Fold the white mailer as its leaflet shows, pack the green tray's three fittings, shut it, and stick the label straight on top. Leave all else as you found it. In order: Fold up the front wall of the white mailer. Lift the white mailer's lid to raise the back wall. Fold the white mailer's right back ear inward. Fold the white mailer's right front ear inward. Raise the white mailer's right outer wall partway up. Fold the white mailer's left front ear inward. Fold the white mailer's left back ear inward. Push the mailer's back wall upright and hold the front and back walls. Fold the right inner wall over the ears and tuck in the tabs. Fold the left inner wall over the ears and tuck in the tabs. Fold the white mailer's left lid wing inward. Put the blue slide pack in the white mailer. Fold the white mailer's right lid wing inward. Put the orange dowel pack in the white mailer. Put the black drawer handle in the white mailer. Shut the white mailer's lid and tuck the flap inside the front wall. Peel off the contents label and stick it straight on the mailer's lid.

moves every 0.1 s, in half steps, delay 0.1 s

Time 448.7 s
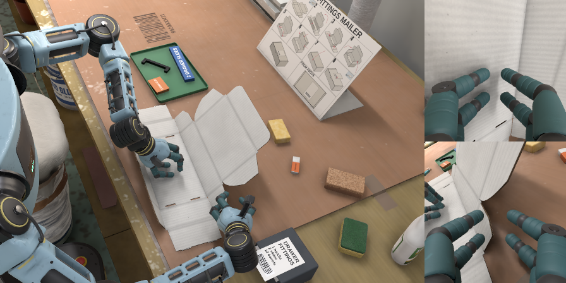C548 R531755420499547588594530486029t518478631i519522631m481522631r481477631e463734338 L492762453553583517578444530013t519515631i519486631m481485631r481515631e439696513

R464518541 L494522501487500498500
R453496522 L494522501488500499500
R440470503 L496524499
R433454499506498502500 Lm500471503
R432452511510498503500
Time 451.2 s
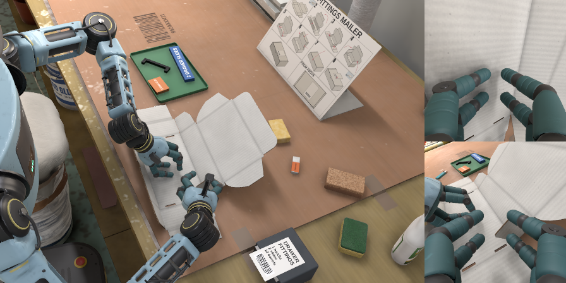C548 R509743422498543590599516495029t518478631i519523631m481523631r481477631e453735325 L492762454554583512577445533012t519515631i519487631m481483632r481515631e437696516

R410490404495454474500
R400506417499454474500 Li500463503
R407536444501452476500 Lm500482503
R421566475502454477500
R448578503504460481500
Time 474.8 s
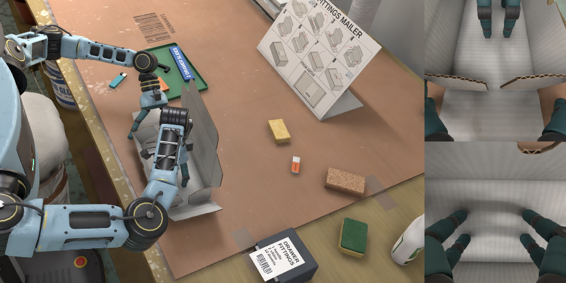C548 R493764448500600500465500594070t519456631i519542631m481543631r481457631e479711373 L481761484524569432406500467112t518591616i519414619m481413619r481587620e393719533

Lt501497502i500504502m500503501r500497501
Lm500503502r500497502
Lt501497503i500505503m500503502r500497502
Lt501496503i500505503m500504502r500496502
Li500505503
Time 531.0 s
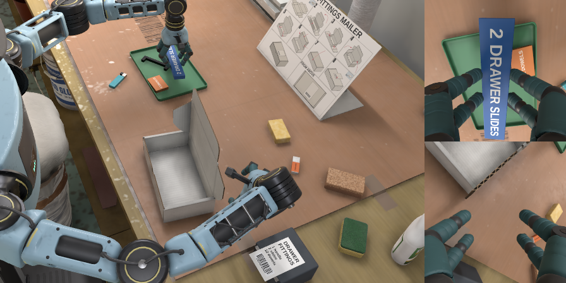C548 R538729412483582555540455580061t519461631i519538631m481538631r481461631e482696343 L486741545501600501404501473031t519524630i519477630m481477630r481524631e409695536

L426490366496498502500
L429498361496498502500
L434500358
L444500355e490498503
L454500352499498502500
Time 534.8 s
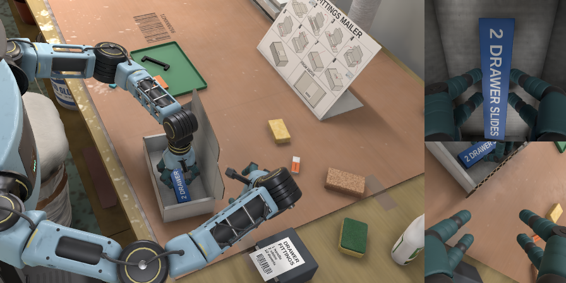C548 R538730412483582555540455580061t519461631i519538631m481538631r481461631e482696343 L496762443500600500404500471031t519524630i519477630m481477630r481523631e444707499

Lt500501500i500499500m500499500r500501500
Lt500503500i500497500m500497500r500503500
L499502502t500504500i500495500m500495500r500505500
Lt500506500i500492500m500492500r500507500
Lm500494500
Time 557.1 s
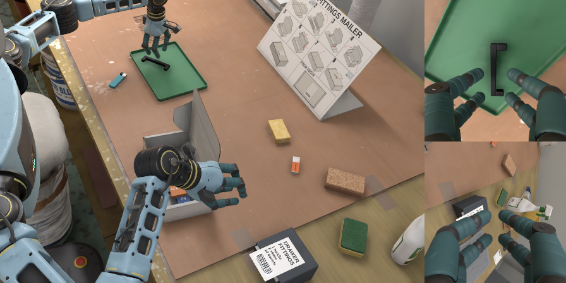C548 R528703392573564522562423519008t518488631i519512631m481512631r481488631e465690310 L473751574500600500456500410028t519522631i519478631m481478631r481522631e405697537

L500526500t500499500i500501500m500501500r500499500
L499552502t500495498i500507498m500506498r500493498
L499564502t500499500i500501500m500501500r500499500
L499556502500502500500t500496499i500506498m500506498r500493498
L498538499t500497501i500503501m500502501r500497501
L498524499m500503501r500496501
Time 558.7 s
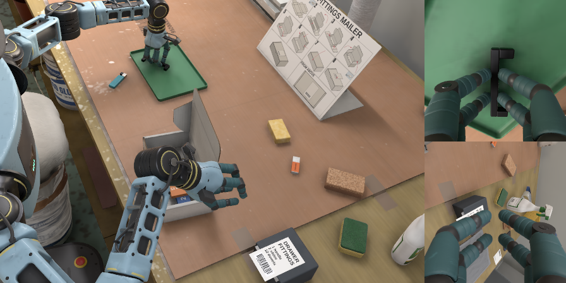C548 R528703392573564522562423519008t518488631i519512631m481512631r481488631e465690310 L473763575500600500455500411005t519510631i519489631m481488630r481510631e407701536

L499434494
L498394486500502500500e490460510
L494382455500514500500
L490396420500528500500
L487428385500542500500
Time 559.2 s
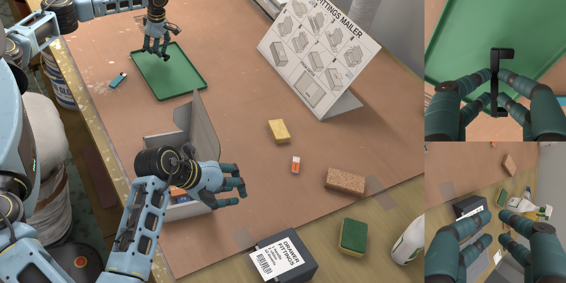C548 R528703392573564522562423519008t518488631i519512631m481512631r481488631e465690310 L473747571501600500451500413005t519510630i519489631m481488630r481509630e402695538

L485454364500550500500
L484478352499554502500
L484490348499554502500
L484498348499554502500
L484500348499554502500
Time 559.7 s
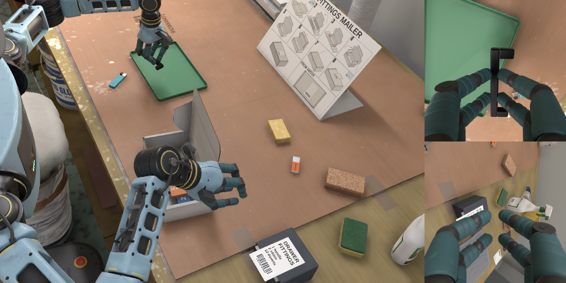C548 R527703392573564522562423519008t518488631i519512631m481512631r481488631e465690310 L471740546501600501426501433005t519510630i519489631m481488630r481509630e394694540

L486500346496554502500
L489502346496552502500e529504494
L491502346497542500500
L493500347497530500500
L496500346
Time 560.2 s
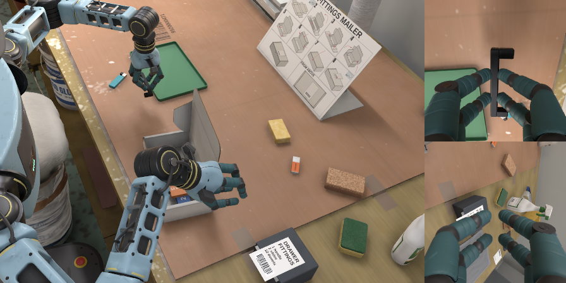C548 R528703392573564522562423519008t518488631i519512631m481512631r481488631e465690310 L469740514500600501407501464005t519510630i519489631m481488630r481509630e397695539

L503500347
L510500347
L517500348e607516448
L528502350e611514436
L541504356e616508420
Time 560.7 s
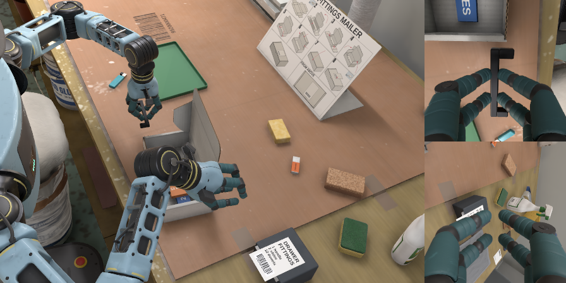C548 R528703392573564522562424519008t518488631i519512631m481512631r481488631e465690310 L470740482500600501404500471005t519510630i519489631m481488630r481509630e415699533

L566510372
L585516394
L589518425
L576516452
L551510476
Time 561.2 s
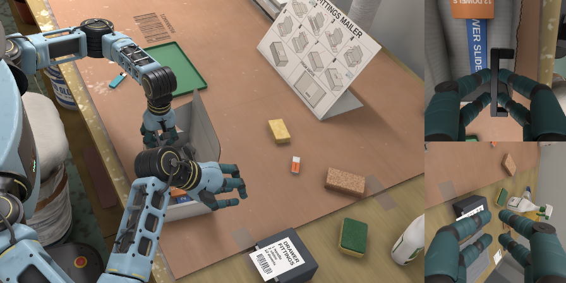C548 R528703392573564522562423518008t518488631i519512631m481512631r481488631e465690310 L486743456499600500404499471005t519510630i519489631m481488630r481509630e438700513

L524506491500502497500
L507502498
hold
hold
hold
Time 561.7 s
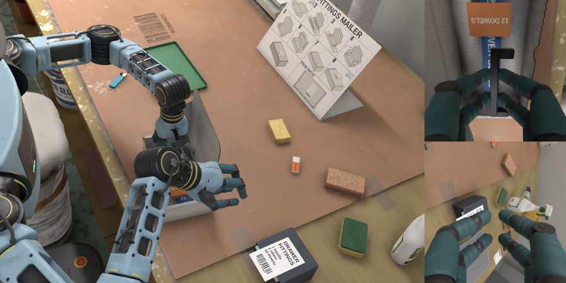C548 R528703392573564522562423519008t518488631i519512631m481512631r481488631e465690310 L491744454500600500404500472005t519510630i519489631m481488630r481509630e440700510

hold
L498500503t500488494i500523487
hold
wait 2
L506520505
L516542509
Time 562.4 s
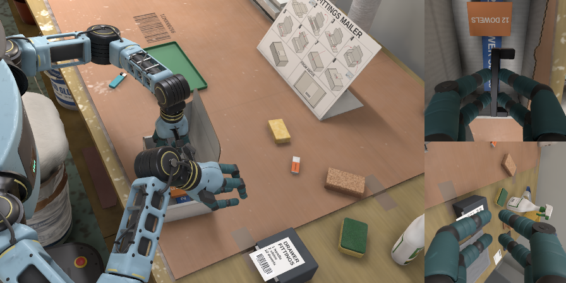C548 R528703392573564522562423519008t518488631i519512631m481512631r481488631e465690310 L491745454500600500404500472005t519510630i519489630m481488630r481509630e440701510

L517562508
L511566506
L503558502
L499546502
L497532500
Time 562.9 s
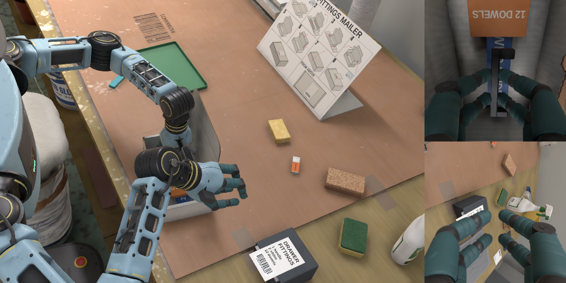C548 R528703392573564522562423519008t518488631i519512631m481512631r481488631e465690310 L494756455500600500404500471005t519510630i519489630m481488630r481509630e440705509

L497522500t500490496i500517492m500517492r500483492
Lt500497499i500506498m500506498r500494498
Lt500501500i500499500m500499500r500501500
Lt500503500i500497500m500497500r500503500
Lt500505500i500495500m500495500r500505500
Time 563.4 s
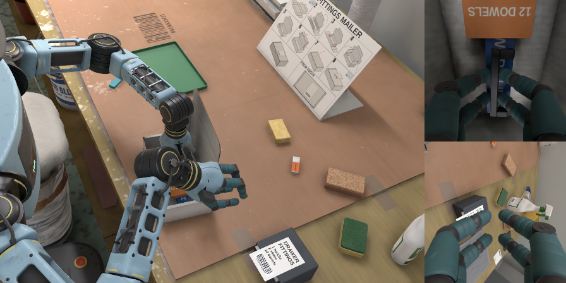C548 R528703392573564522562423519008t518488631i519512631m481512631r481488631e465690310 L494760455500600500404500472008t519512631i519487631m481486631r481510631e439707509

Lt500506500i500494500m500494500r500508500
Li500496500m500496500r500509500
Lr500509500
hold
Lr500503500
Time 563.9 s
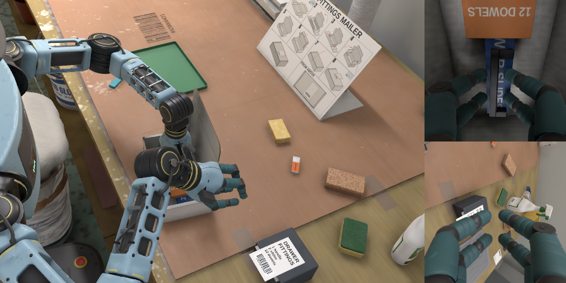C548 R528703392573564522562423519008t518488631i519512631m481512631r481488631e465690310 L494760455500600500404500472020t519518630i519482631m481481631r481520631e439707509

L499492502i500501500m500501500r500500501
L496462502t500497499i500506498m500506498r500493498
L493428502t500494498i500511497m500511497r500488497e505466506
L479406504t500492498i500513496m500513496r500486496
R495492506t500505500i500495500m500495500r500505500 L462406507t500503502i500495502m500496502r500502502
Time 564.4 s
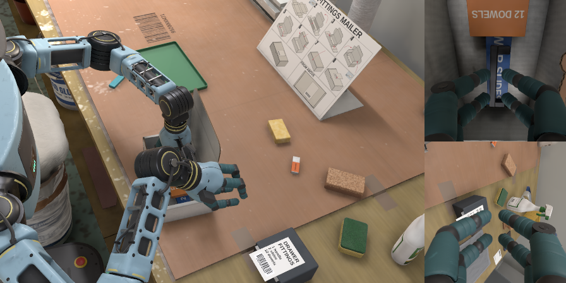C548 R528703392573564522562423519008t518488631i519512631m481512631r481488631e465690310 L493753455500600500404500472009t519514629i519489629m481488629r481514629e439705510

R489464532 L436430515
R483434565t500505500i500495500m500495500r500505500e551474561 L418456526499500502500t500506502r500508503e481492526
R485430599t500505500i500495500m500495500r500505500e570466593 L412482547493500500500i500495501m500495501r500504501e437500570
R490444623t500506498i500490496m500490496r500510496 L420496570482500497500t500505500i500494500m500494500r500506500
R496468638t500515491i500476486m500476486r500523486 L436504592462500491500t500516500i500483500m500483500r500517500
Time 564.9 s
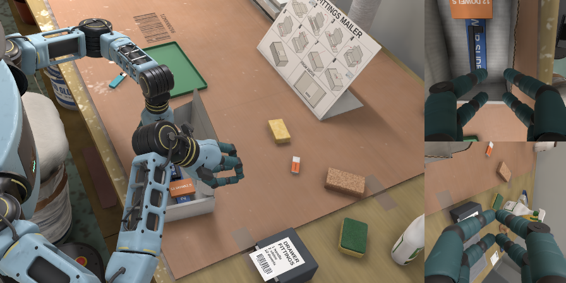C548 R526694403573565522562424518000t518494631i519507632m481507632r481493631e471687318 L480742460501600498404501472020t519518631i519482631m481482631r481518631e434701518

R500486643t500511494i500482491m500483491r500517491 L454508603441500485500t500523500i500477500m500477500r500523500
R498500642t500504498i500493497m500493497r500506497 L480512610426500482500
R494510641t500501499i500496498m500496498r500504498e530486630 L502518607421500478500
R485518639t500501499r500504498e518486629 L537526581421498475500
R478524632t500502499i500496498 L565536549424498475500
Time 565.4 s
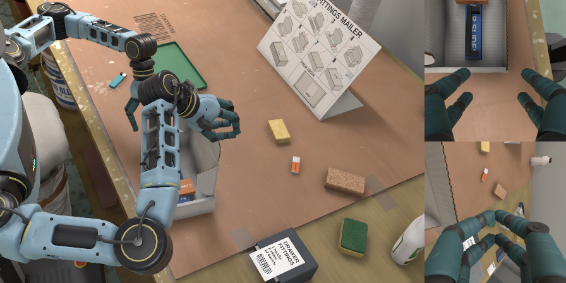C548 R526693433573565521562424519000t518494630i519506631m481506631r481494631e483683346 L474744480512588454404498473065t519541631i519460631m481460631r481541631e401702537

R474526611r500504498 L566540515443498479500
R477522583m500496498 L550540493467498487500i500499500m500499500
R484514548 L525526484486498495500
R490504520 L508512486
Rt500502499
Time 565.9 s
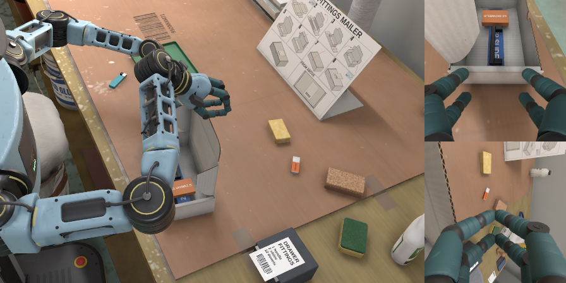C548 R522697453573565522562424519000t518493630i519506631m481506631r481493631e483682366 L485751483521567429404500472067t519542631i519458631m481458631r481542631e398709536

L498500496
hold
hold
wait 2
R499498494 L499498494
Ri500497498
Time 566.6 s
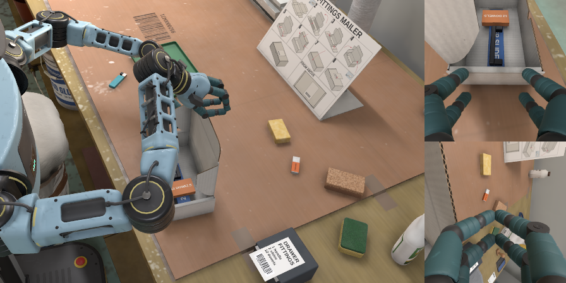C548 R521697453573564522562423519000t518493630i519506631m481506631r481494631e483682367 L485751482521567429404500471067t519542631i519458631m481458631r481542631e398709536

Rr500503498 L499498494
hold
Rm500497498
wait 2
L501502488
R496500495 L503506482
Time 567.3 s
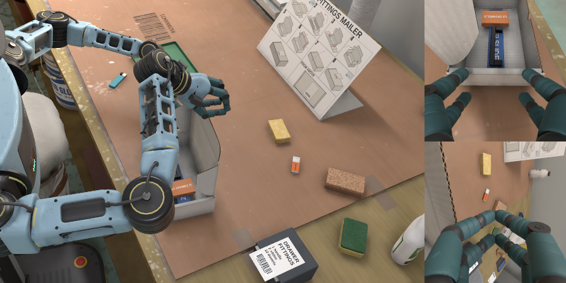C548 R521697453573564522562423519000t518493630i519506630m481506630r481493630e483682367 L485751482521567429404500471067t519542631i519458631m481458631r481542631e398709536

R480512490 L504514481
R464522485 L502518487
R452528484 L500516490500500500500
R452526484 L499516492
R456528485
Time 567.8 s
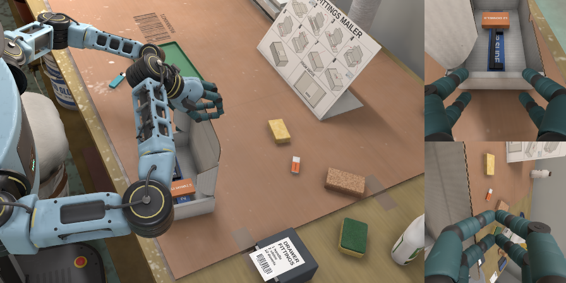C548 R516700451574564522561423519000t518493630i519506630m481506630r481493630e484684365 L485752480522566428404500471067t519542631i519458631m481458631r481542631e399710536

R461534485t500505498i500489495m500489495r500509496e502512491
R467544487t500513492i500474484m500473484r500521487e502516491 Lt499501500
R473554490t500520487i500461471m500461471r500530477e501518496
R482562491i500459469m500459468r500528478e501522496 L503516492
R490570493t500514491r500525481 Lt499503501
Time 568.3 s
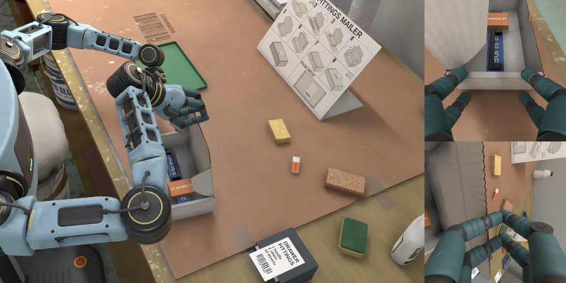C548 R506704448574563523560422517000t518504624i519511632m481511632r481504624e484686363 L485752480522566428404500471067t519540630i519456631m481458631r481542631e400711535

R501576496m500457467 Lt499505501
R504552498496500505500i500460471m500459469 Li500503501
R513520500492500524500t500507496i500468480m500468479r500515490 Lt499503501
R525498504484500548500t500495502i500487493m500486492r500498500
R526494505479500567500t500475505i500514499m500513499r500473506
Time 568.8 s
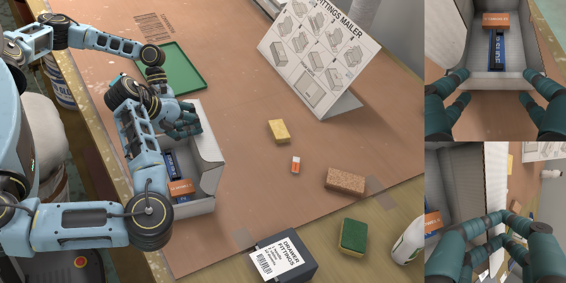C548 R505714448569569521567428520000t518501626i519509631m481510632r481503625e484690364 L486752480522566428404500471067t519542631i519459631m481458631r481542631e400711535

R516502502478500576500t500471505i500521500m500520499r500467506
R497518498478500579500t500469504e494490548 Li500499501e501502498
R479532492478500576500t500484502i500504500m500504500r500491502e493484542 Lt498502500e501502498
R467544487479500572500t500485501i500503500m500503500r500491501e493480532 Le501504498
R458548486482500564500t500492500i500499500m500499500r500496500e495482524
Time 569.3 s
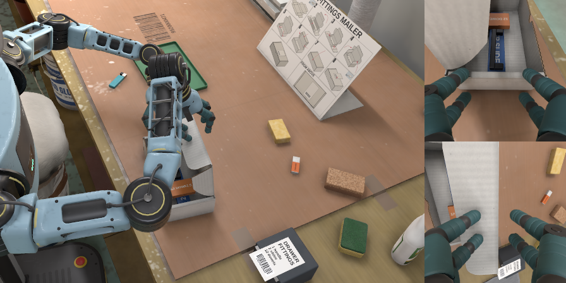C548 R505716448523597506593477528039t519470631i519526631m481526631r481476631e483686372 L486752480522566428404500471067t519543631i519459631m481458631r481542631e399710535

R452552484488500546500t500502499i500497499m500497499r500501500e499498504 Lt499501500i500498501
R449554481496500522500t500513498i500488497m500488497r500512498e504518481
R444556481505500486500t500522495i500476491m500475491r500526492
R443558479513500457500t500514497i500483494m500483494r500519494
R449558481519500439500t500504500i500494499m500494499r500513497 Li500497501
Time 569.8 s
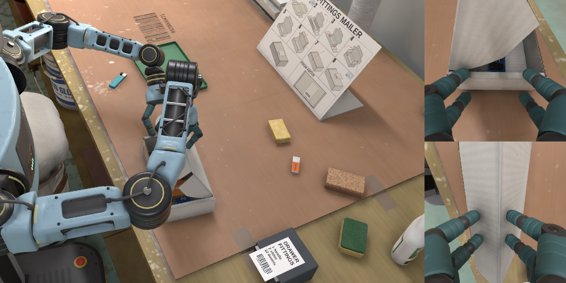C548 R494727444505600501596495529023t519478629i519517629m481517629r481477630e483688368 L486752480522566428404500471067t519542631i519459631m481458631r481542631e399710535

R453560482519498434500t500498501i500502501m500501501r500505499
R462560487520498437500m500502501 Li500497500
R471560488519498442500i500501501r500504499
R479558492517500450500t500501500i500499500m500499500r500502500
R485554494515500461500t500501500m500499500r500500499
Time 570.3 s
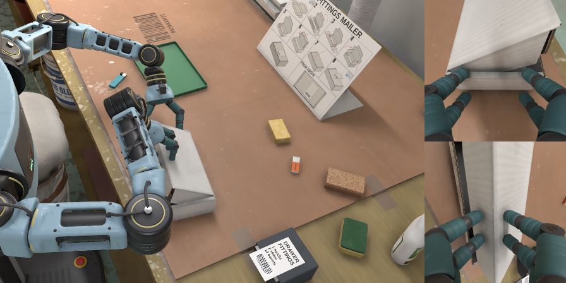C548 R486737442545588513585453526025t519477630i519518629m481518629r481477631e484691362 L485752480522566428404500471068t519542631i519458631m481458631r481542631e399710535

R491538496508500476500r500501500
Rr500501500 Lt498502501
R503508500t500501500
Rm500499499
Ri500499499r500503499
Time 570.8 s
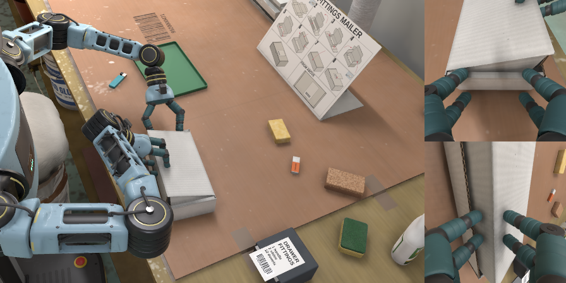C548 R483743441560578518575438523025t519476630i519518629m481518629r481475631e484695363 L486752480522566428404500471068t519542631i519458631m481458631r481542631e399710535

Rt500502499
R504506498497498510500t500497499i500504499m500504499r500498499e501494496
R502508497491498531500t500496500i500505500m500505500
R498508496485498554500t500488501i500516501m500516501r500489500 Lt498502500
R492506494480500570500i500519502m500519502r500489501
R489502494478500576500t500493501i500521502m500520502
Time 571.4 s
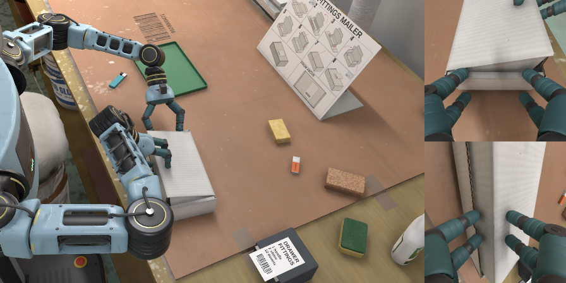C548 R483745441548587514583450526035t518471630i519523628m481523629r481472630e484694361 L486752480522566428404500471068t519542631i519458631m481458631r481542631e399711535

R492500497477500578500i500517501m500516501r500496501
R497504498481498568500m500511500r500499500
R500512500486498552500 Li500497501
R500520500493500532500i500504501m500503500 Lt499501500
R500526500i500501501m500500501
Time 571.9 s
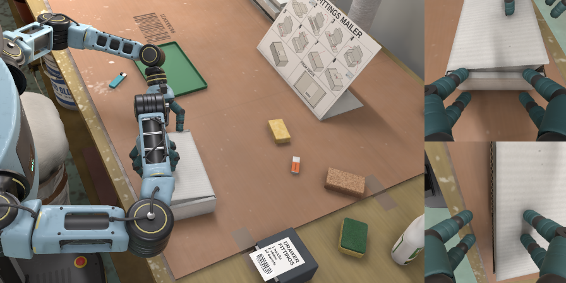C548 R480746440498600499595502530064t518464631i519544630m481545630r481464631e483698364 L486752480522566428404500471068t518543631i519459631m481458631r481542631e399710535

R500524497i500498501m500496501 L499510494504500501500
Ri500496501m500493501 L496502495
R501500498499500502500i500495501m500492500 L497490498
R500488497i500494501m500490500e502488501 L496478502
R503462490t500512500i500489500m500488500r500512500 L497462508503498500500t500489500i500510500m500512500r500488500
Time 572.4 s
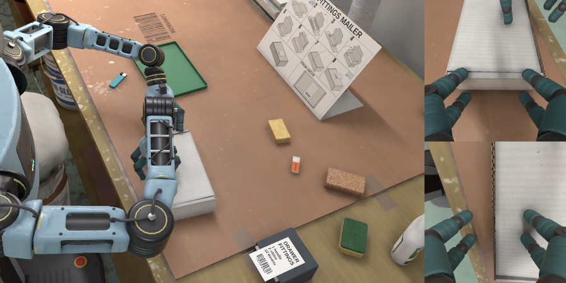C548 R480748440495600498595506530063t518464631i519543631m481542631r481464631e483700364 L485752480522566428404500470069t518542631i519457632m481458631r481542631e399710536

R511426476i500489500m500488500 L497450510504498501500i500510499
R530416457504500495500t500512500i500489499m500488500r500512500 L498446509518500506500t501489500i500510499m500512500r500489500e518472503
R557434438508498483500t500507500i500488500m500488500r500510500 L505444504540500513500t501488500i500511500m500512500r500488500e545466497
R581462426514496468500i500488500m500490500r500505500 L514444495561500519500t501488500i500512500m500512500r500488500e575460487
R593484417519496454500t500504500i500489500m500495500r500505500 L522446487573500520500t500487500i500512500m500513500r500487500
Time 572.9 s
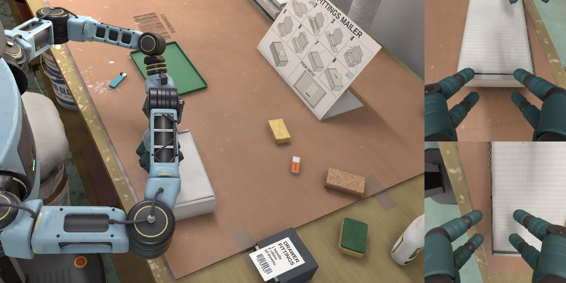C548 R485736435497600500595503530035t518477631i519529631m481525631r481477631e484693359 L485742482520573435405500470046t518529631i519467631m481471631r481529631e400705537

R595496414524494445500t500503500i500495500m500496500 L530450480577500521500t500494500i500513500m500506500r500494500
R593504413526494442500i500497499m500497499r500504499 L534456475577498521500t500494500i500506500m500506500r500494500
R590508410526494439500t500507497i500489496m500488496r500512496 L532462474571498519500i500506500
R586512407527496438500t500503499i500495499m500496499r500504499 L528470476561498516500t500494498i500508497m500509497r500491497
R578514401525496436500t500499501i500500501m500502501r500498501 L519478482543500510500t500485494i500523491m500522490r500478490
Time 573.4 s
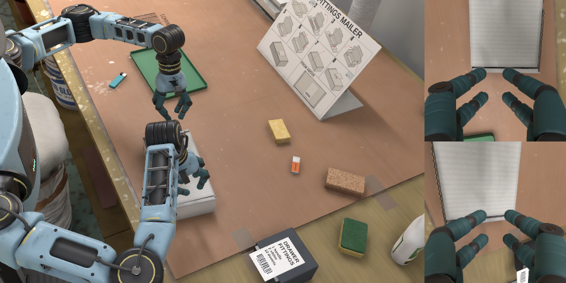C548 R506735418533593517588463531019t518483630i519518630m481517630r481484630e479694333 L491733479507598481405501470019t519516631i519481631m481483631r481517632e423697528

R571518396525496436500i500504502m500505502r500494502 L508488489524500505500t500501500i500502500m500501500r500499500
R564520393523496437500 Lt500504502m500495502r500505502
R556522389523496437500
R550526385523498437500 Lm500495502
R546530382524498435500
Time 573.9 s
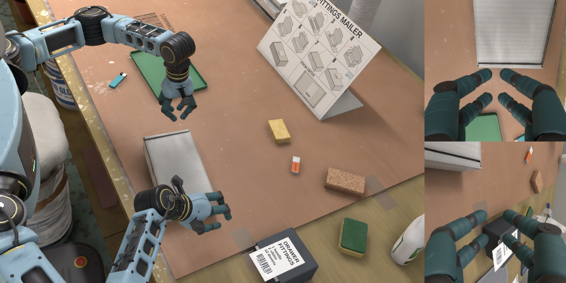C548 R525738394572560535557420520020t518482631i519518631m481518631r481482631e454697302 L494730478502600500405502470011t519514631i519487631m481487630r481513631e432693521

R542538384523498437500
R542546391520496440500
R539556409518496446500 L499500502
R532558434515496454500
R523548462512496464500
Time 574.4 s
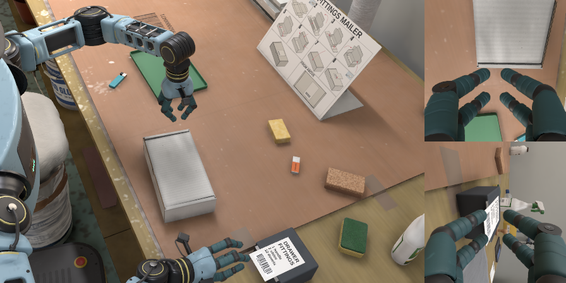C548 R535745372589522541521402508020t518482631i519518631m481518631r481482631e444697296 L494731477502600500405502470013t519514631i519486631m481485631r481514631e432693521

R510528483
R502512497
hold
hold
hold
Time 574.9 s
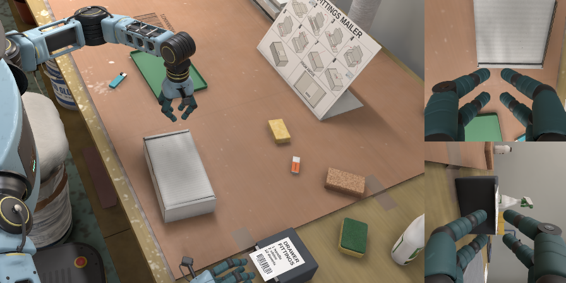C548 R538751367590506543505400502020t518482631i519518631m481518631r481482631e446702298 L494731478502600500405502470013t519514631i519486631m481485631r481514631e432693521

hold
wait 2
R496496505 L498502503
L496502505
hold
hold
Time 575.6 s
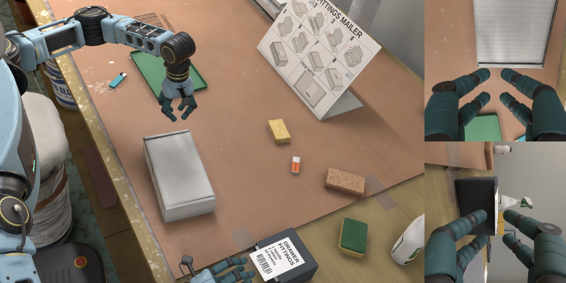C548 R538751368590506543505400502020t518482631i519518631m481518631r481482631e446702298 L494731478502600500405502470013t519514631i519486631m481485631r481514631e432693521

hold
R523500510t500503500i500497500m500497500r500503500e520508513
R545502517t500504499i500495499m500495499r500505499e533516523
R553502523t500505500i500496500m500496500r500504500
R541502519t500505500i500495500m500496500r500504500
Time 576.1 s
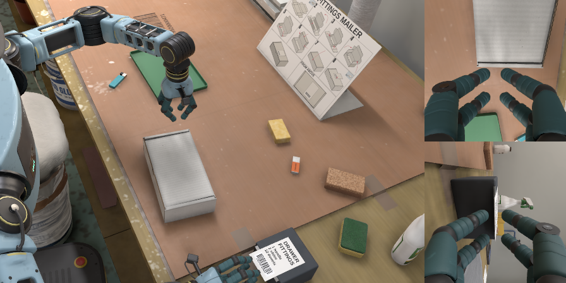C548 R542751370590505543505400502014t518485631i519515631m481515631r481485631e448703300 L494731478502600500405502470013t519514631i519486631m481485631r481514631e432693521

R523498512t500505500m500497500r500504500
Rt500505500i500496500m500496500r500504500
Rt500505500i500495500m500496500r500504500
Rt500505500r500504500
Rt500505500i500495500m500496500r500504500
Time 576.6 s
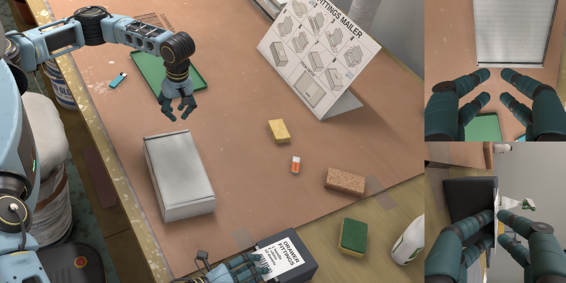C548 R547751372590506543505400502001t518492631i519509631m481510631r481490631e452706303 L494731478502600500405502470013t519514631i519486631m481485631r481514631e432693521

Rt500503500i500496500m500496500r500504500
R496498499t500500499i500501500r500504501
R492496497t500504498i500495498m500497499r500503499
R486494495t500510495i500486493m500489494r500511494
R480494493t500515493i500478488m500481489r500519488
